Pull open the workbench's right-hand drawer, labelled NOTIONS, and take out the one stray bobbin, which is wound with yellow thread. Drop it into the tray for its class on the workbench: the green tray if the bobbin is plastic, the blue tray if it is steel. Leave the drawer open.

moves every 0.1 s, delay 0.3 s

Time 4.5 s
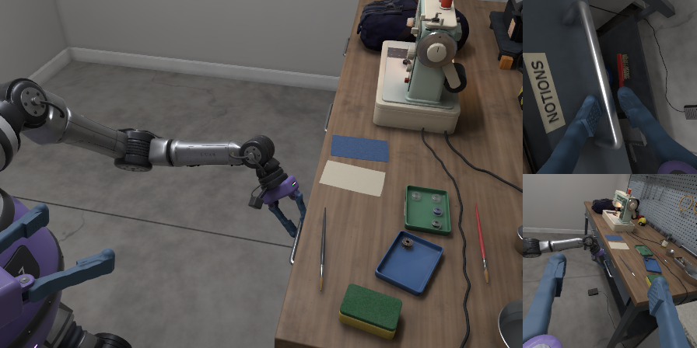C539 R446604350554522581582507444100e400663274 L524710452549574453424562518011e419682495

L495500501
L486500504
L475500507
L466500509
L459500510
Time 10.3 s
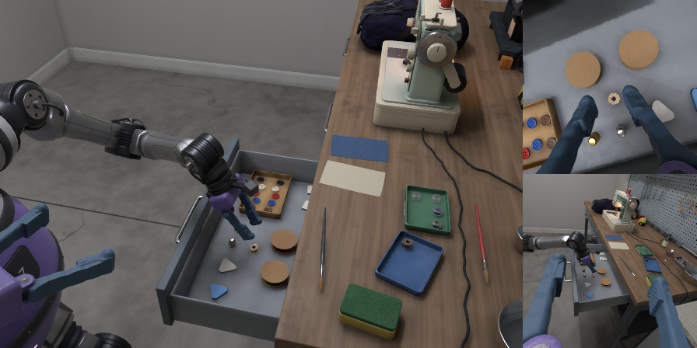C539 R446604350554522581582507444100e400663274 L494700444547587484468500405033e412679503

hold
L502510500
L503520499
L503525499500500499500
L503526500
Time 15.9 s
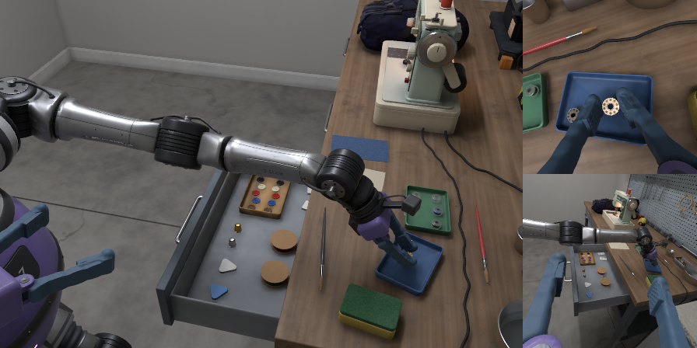C539 R446604350554522581582507444100e400663274 L568671400564575482474500404019e460638443

L501508501500500500515
L500505500
hold
hold
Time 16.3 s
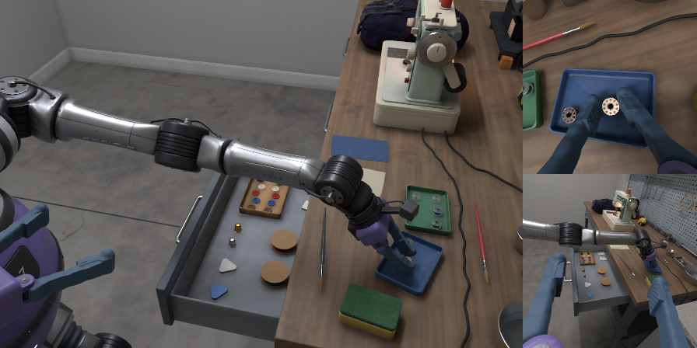C539 R446604350554522581582507444100e400663274 L568674400565574483474500404019e460640443

hold
hold
L498489500
L496476501500501500511
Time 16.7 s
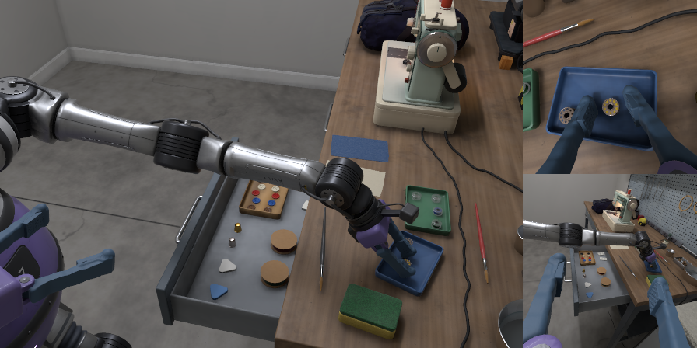C539 R446604350554522581582507444100e400663274 L569676400564574483474500404034e460640442

L492466502
L487462504500500500525
L481462505
L478465506499500500511
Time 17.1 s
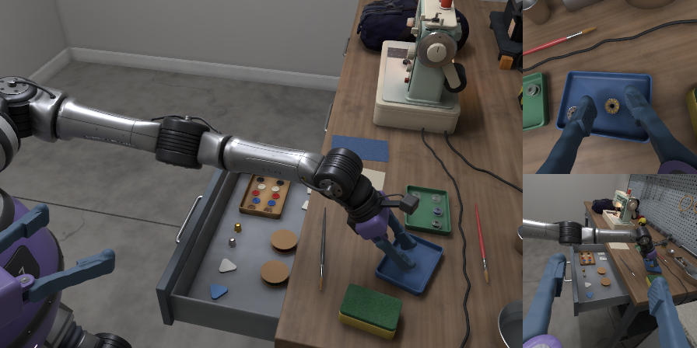C539 R446604350554522581582507444100e400663274 L568671400564574482473500404036e460639444

L481473506
L486481504e499502509
L493491502e500501502
L498498501
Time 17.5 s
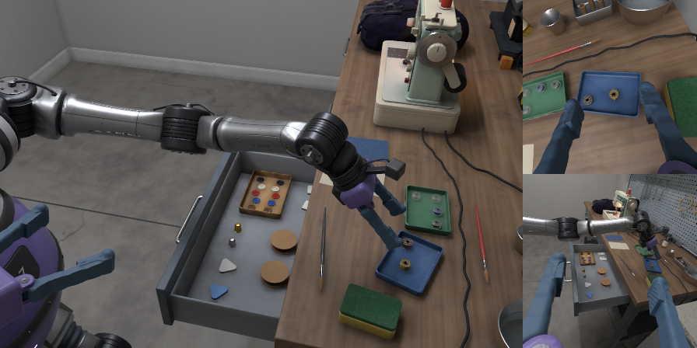C539 R446604350554522581582507444100e400663274 L560654402565574482473500404070e461639455

hold
hold
hold
hold
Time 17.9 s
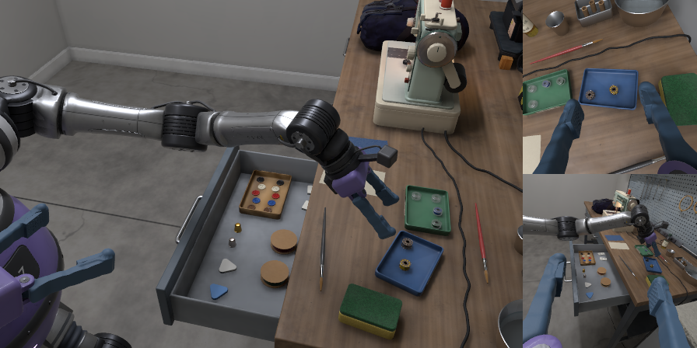C539 R446604350554522581582507444100e399663274 L556649403565574481473499404070e461639457

hold
hold
hold
hold
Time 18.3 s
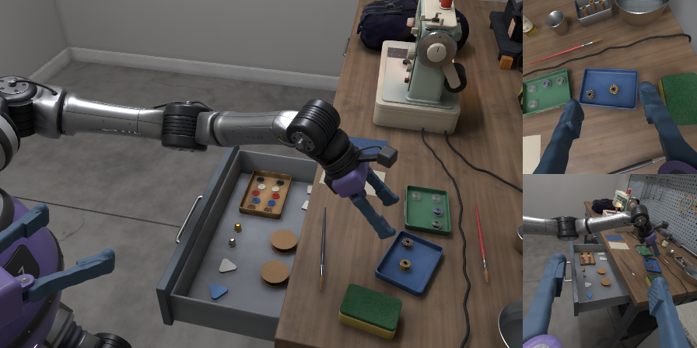C539 R446604350554522581582507444100e399663274 L556649403565574481473500404070e461639457

hold
hold
hold
hold
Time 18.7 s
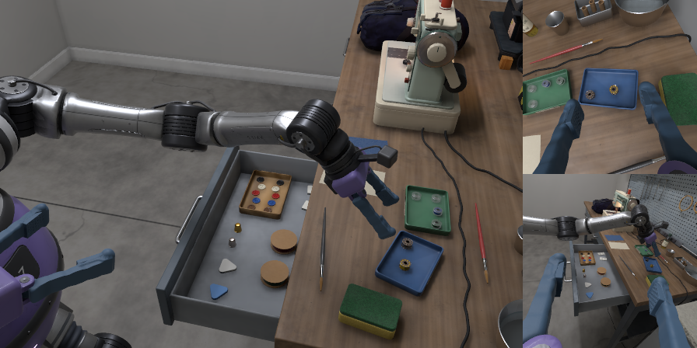C539 R446604350554522581582507444100e399663274 L556649403565574481473500404070e461639457

done
